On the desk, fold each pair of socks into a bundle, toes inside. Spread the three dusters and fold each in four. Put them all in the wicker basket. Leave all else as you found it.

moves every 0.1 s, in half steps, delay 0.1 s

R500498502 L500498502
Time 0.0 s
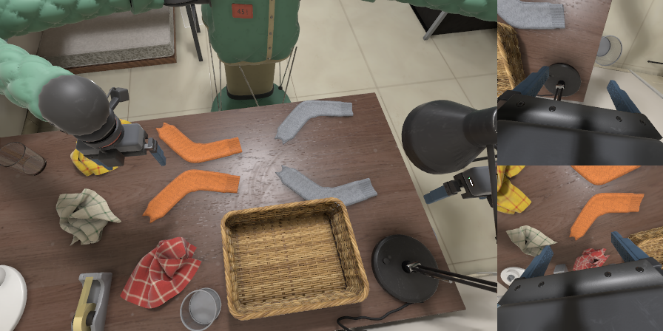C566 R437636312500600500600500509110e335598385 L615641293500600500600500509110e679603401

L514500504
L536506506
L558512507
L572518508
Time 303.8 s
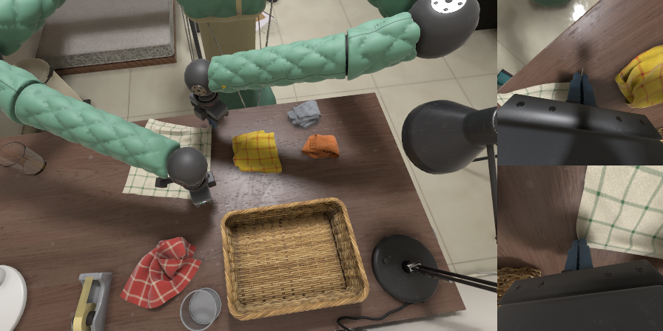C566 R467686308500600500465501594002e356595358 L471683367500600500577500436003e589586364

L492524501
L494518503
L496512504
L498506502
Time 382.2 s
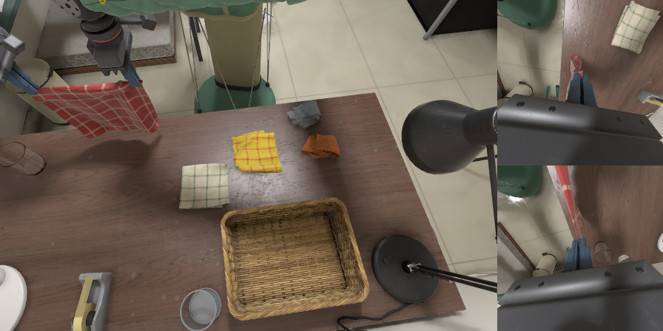C566 R372623355501600501509501400002e288562449 L432624360500600500509500400003e556543348

hold
hold
hold
hold
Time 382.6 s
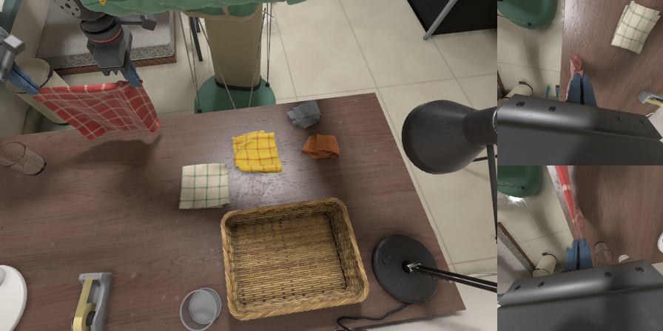C566 R372623355501600501509501400002e288562449 L432624360500600500509500400003e556543348

hold
hold
hold
hold
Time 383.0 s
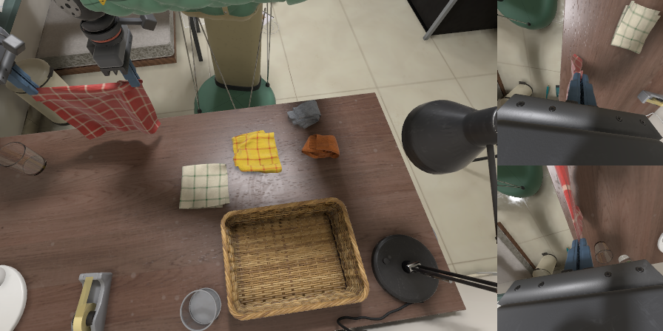C566 R372623355501600501509501400002e288562449 L432624360500600500509500400003e556543348

hold
hold
hold
hold
R499510508 L501510508
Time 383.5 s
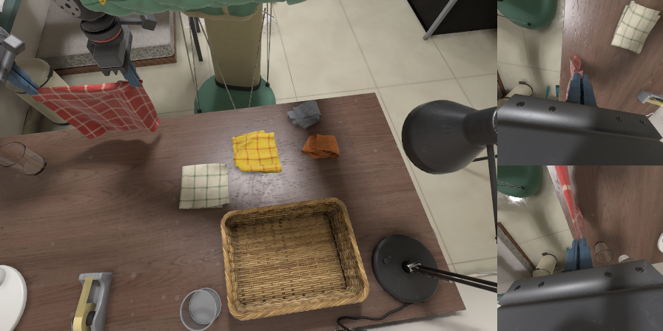C566 R372623355501600501509501400002e288562449 L432624360500600500509500400003e556543348

R499522512 L501524512
R499534508 L501534506
R501538494e506508481 L503538494
R503542474 L505542474
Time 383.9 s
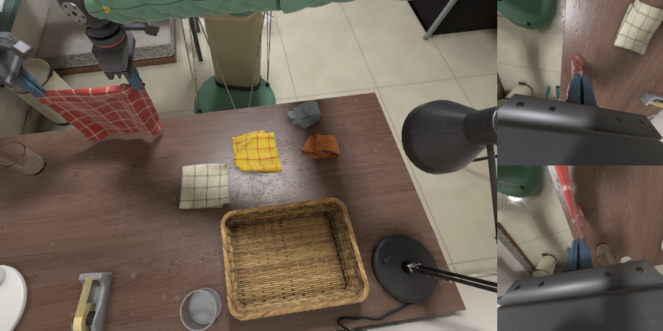C566 R372630356500600501509501400002e288564449 L432630361500600500509500400003e554547347

R505540458 L507542458e497532490
R505536452 L508538451e497528492
R505532452 L508534451
R503530452 L508532451
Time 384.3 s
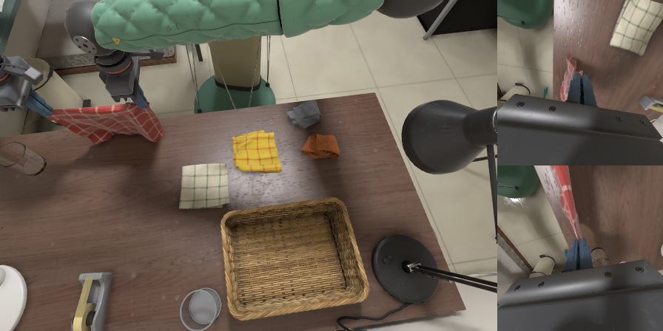C566 R373638346500600501509501400002e291565441 L433638351500600500509500400003e555551345

R504530450 L508530449
R506530450 L508532451
R506534450e526506447 L508534451
R504534450e526510449 L508536449
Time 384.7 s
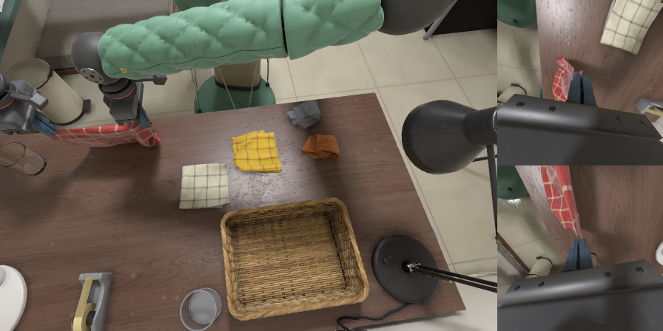C566 R374646335500600501509501400002e295567432 L434646341500600500509500400003e556557344

R504532450e526514449 L508534449e491530493
R505534452 L508534451e487528492
R503534452498500502500 L505534452
R503534454 L507536455
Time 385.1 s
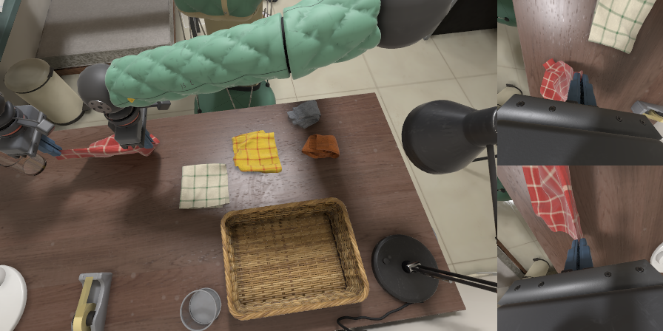C566 R374653325500600501509501400002e299569423 L435653330500600500509500400003e556562343

R503536454 L507536453
R505536452 L507538453
R505536452 L507538453
R503536454 L507538453e483532494
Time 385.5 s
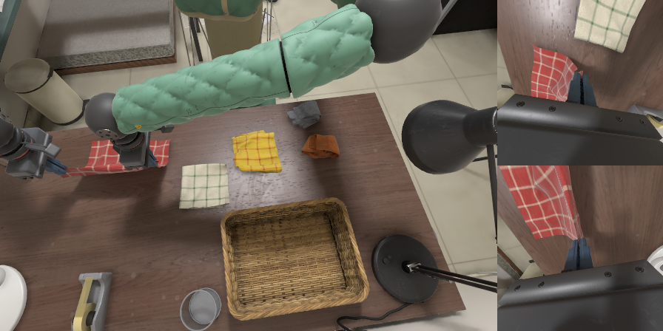C566 R375661315500600501509501400002e304573415 L436661320500600500509500400003e555568342

R503536454e533522453 L507538453
R503534454 L507534453
R506532450 L508534449
R506534450 L508536449
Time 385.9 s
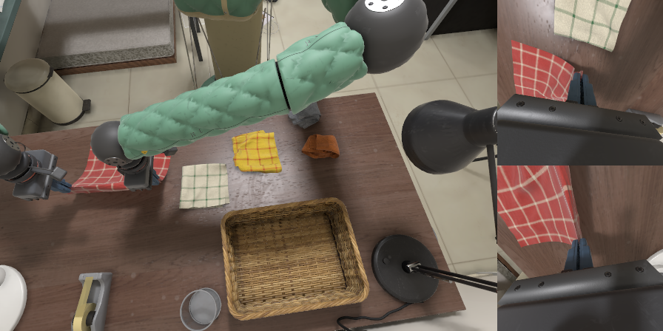C566 R376669305500600501509501400002e310576407 L436669310500600500509500400003e553573341

R506534448 L508534447
R503534454 L507536453
R502540462 L506542462
R501542476 L505544476e472540495
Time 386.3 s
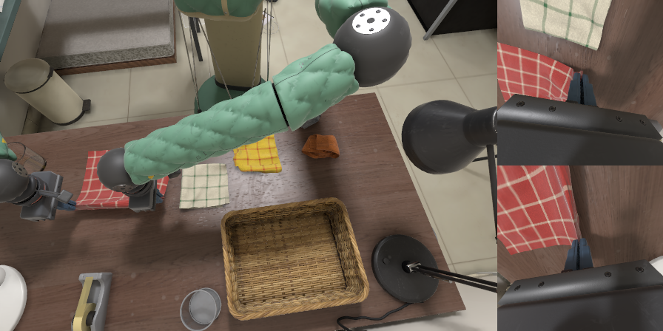C566 R377677295500600501509501400002e316582400 L437677300500600500509500400003e550579341

R501546490 L503544488e478534498
R500538504e516524486 L504538502
R499530512e511522489 L503530510
R499510510e509512491 L503512508
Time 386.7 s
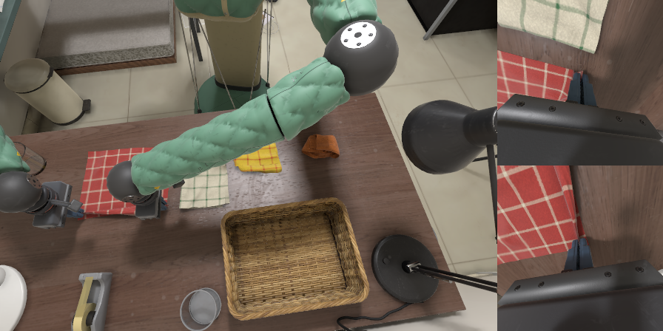C566 R377685294500600500509500400002e318585398 L437685300500600500509500400003e548582340

L504508504500500500500
L504504500
hold
hold
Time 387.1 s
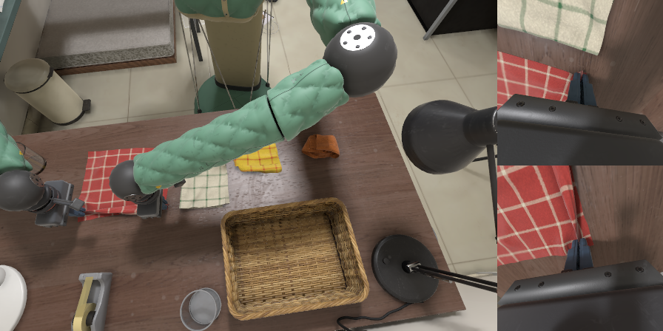C566 R377686295500600500509500400002e318585398 L437686300499600500509500400003e549584340

R500498502
hold
hold
R500502502 L504502500
R500506500 L504506500
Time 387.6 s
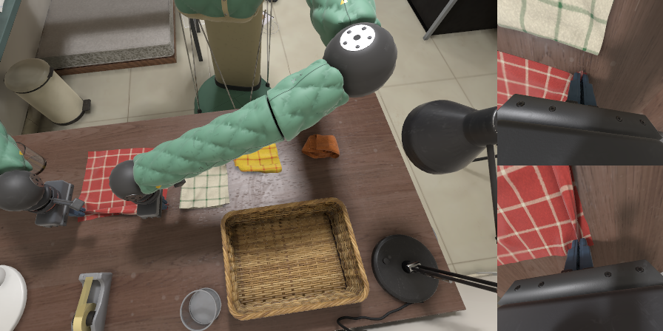C566 R377687295500600500509500400002e318585398 L437687300499600500509500400003e549584340

R500506500 L504508500
R500506502 L504508500
L504504500
hold
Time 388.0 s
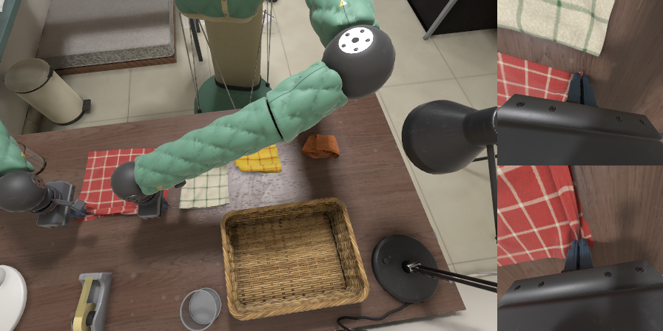C566 R377688295500600500509500400002e318586398 L437688300499600500509500400003e549585340

hold
hold
R500500500500500502510 L504502498500500500504
R500500498500500502507 L504502496500500500507
R500500496 L505500494
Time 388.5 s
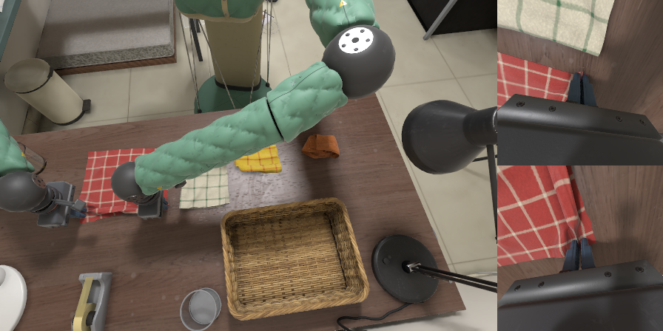C566 R377688294500600500509500400009e318586398 L437688300499600500509500400007e549585340

R502498496500500500507 L503500494500500498511
R502498496 L503500492
R503498494500500500511 L503500492498500500507
R503498494 L503500492
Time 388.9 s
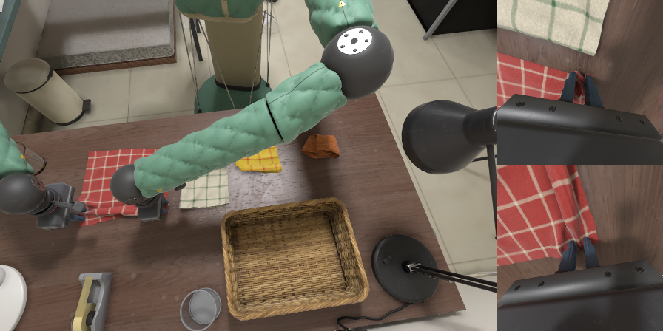C566 R377688293500600500509500400023e319586397 L437688298500600500509500400025e548585340

R503498494500500500507 L503500492500500500508
R503498494 L503500492
R503498494498500502507 L503500492500502500507
R503498494 L503500492
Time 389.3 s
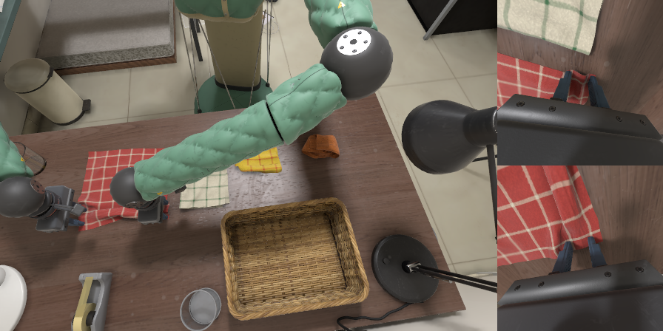C566 R377688292500600500509500400037e320587396 L438688296500600500509500400040e548586340

R503498494500500500506 L501500492498500500506
R503498494 L501500492
R501498494500500500503 L503500494500500500504
L503500494
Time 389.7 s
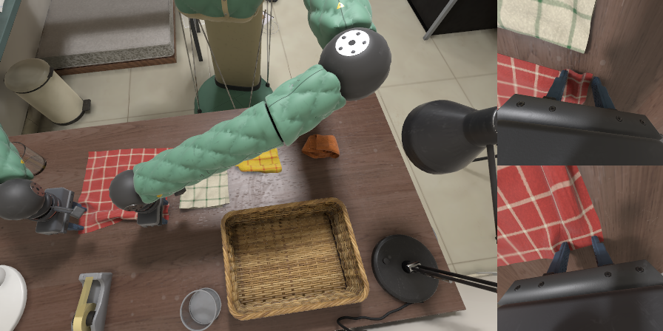C566 R377688290500600500509500400045e321587395 L438688295500600500509500400050e548586340

R502498498 L502500496
hold
hold
hold
R502488500 L502490500
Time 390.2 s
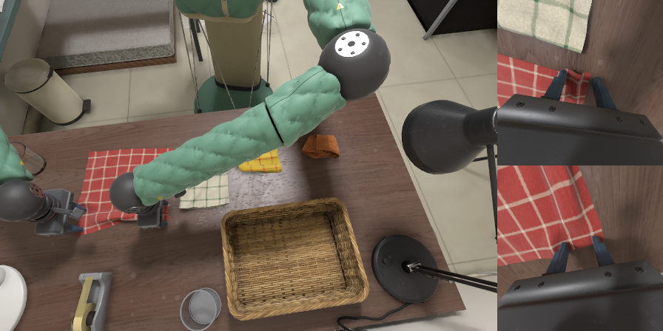C566 R377688290500600500509500400045e321587395 L438688294500600501509501400050e547586340

R502476500 L502478500
R502464502e509506489 L502466502e490490499
R503460506e507492493 L501460506e490496499
R500458516e509496489 L500458518e496488500
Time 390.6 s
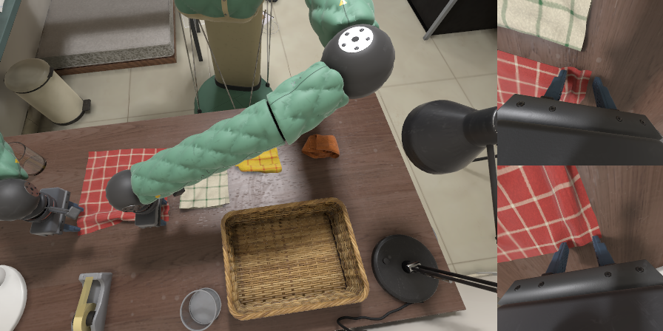C566 R377683290500600500509500400046e320584396 L438682294500600500509500400050e549583340

R499460526e493488507 L501462530e496490500
R498470538 L498470538e496492500
R497478542500500500503 L497480544e496496500
R497492544 L495494544
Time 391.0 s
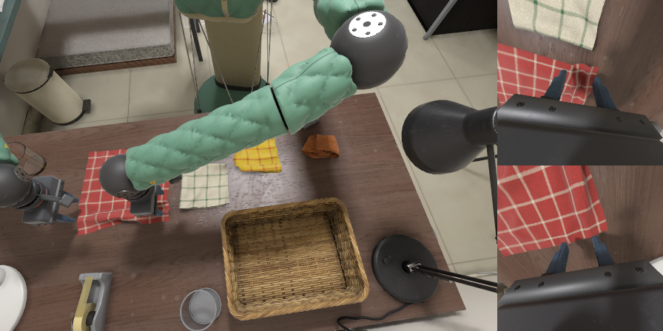C566 R377677297500600500509500400046e315580401 L437677302500600500509500400050e551578341

R495496544 L494496540
R495498544 L492498537
R495498542 L492498535
R496496538 L492498531
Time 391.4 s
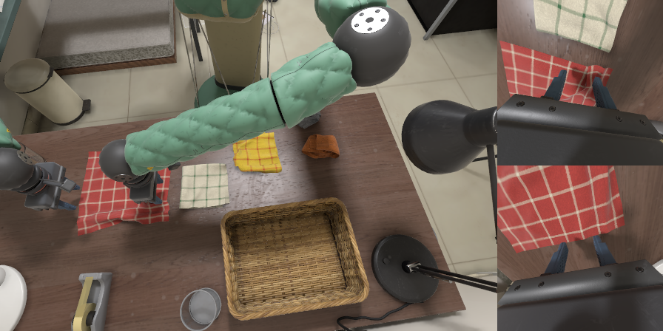C566 R375677305500600500509500400049e310580407 L435677310500600500509500400050e551578341

R495496530 L495496524
R500496518 L498496514
hold
hold
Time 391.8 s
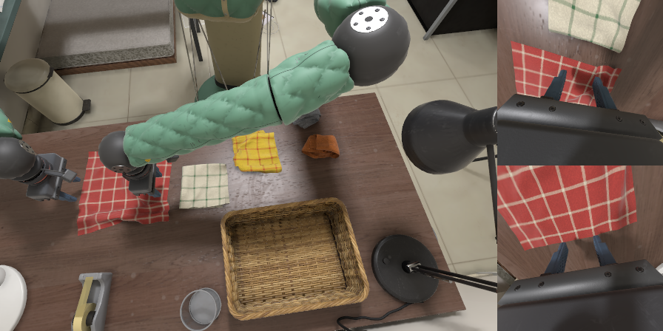C566 R375677309500600500509500400049e308580410 L434676313500600500509500400050e551578341

hold
hold
hold
R500496504 L500498504
L500498504
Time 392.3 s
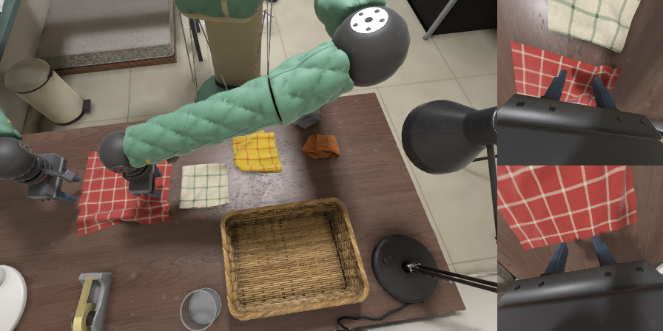C566 R374677309500600500509500400049e308580410 L434677313500600500509500400050e550578341

hold
hold
R505496491 L503496494
R507496477 L504496486
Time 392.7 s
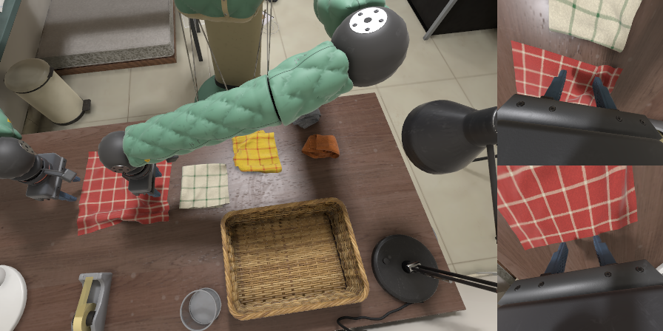C566 R375677309500600500509500400049e308580409 L434677312500600500509500400050e550578341

R508498465 L506498481e490508499
R508500461e535506460 L506500479
R511500459e537510458 L507500475
R509498457e537514460 L507502475500500500503
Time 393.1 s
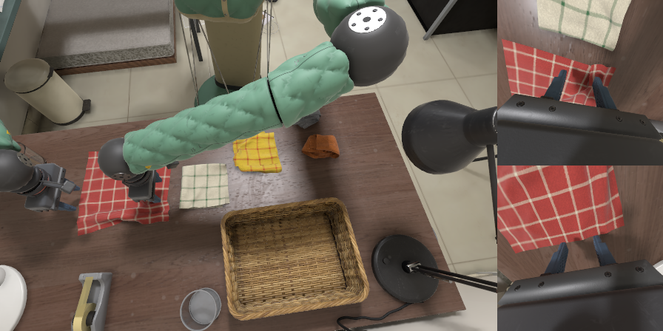C566 R376677300500600500509500400049e313580403 L435677307500600500509500400050e550577341

R508504461e539518458 L507506475
R506506462e537522462 L505506474
R506512462e539526460 L505512472
R504522468 L505522474
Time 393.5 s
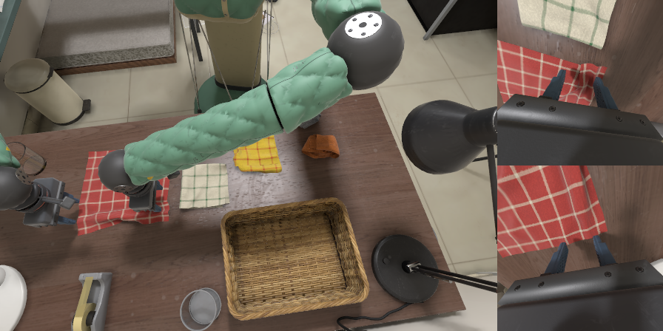C566 R377679292500600501509501400049e319582397 L436679301500600501509501400053e549580340

R504530480 L504530484
R503534492 L503534494
R502528498 L502530500
R502520502 L502522502
